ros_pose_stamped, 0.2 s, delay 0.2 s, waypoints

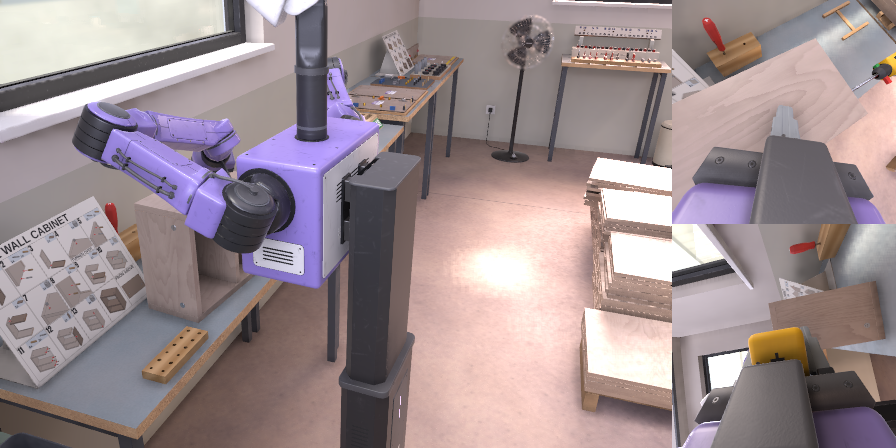R 389 -469 1058, 55 84 -2, -2 -1 -100, 46. L 416 -163 1118, 51 -46 -73, -67 -74 0, 0. Base. Camera -426 1047 1663, 34 -84 -42, -93 -38 1
right_pose: {position: {x: 0.3892, y: -0.4686, z: 1.0581}, orientation: {x: -0.681, y: 0.208, z: -0.198, w: 0.673}}
right_gripper: {position: 0.0462}
left_pose: {position: {x: 0.4157, y: -0.1634, z: 1.1182}, orientation: {x: 0.867, y: -0.334, z: 0.346, w: 0.131}}
left_gripper: {position: 0.0000}
base: {forward: 0.0000, left: 0.0000, turn_left: 0.000}

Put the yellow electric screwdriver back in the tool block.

right_pose: {position: {x: 0.3989, y: -0.4713, z: 1.0577}, orientation: {x: -0.680, y: 0.210, z: -0.198, w: 0.674}}
right_gripper: {position: 0.0360}
left_pose: {position: {x: 0.4160, y: -0.1625, z: 1.1127}, orientation: {x: 0.871, y: -0.334, z: 0.335, w: 0.128}}
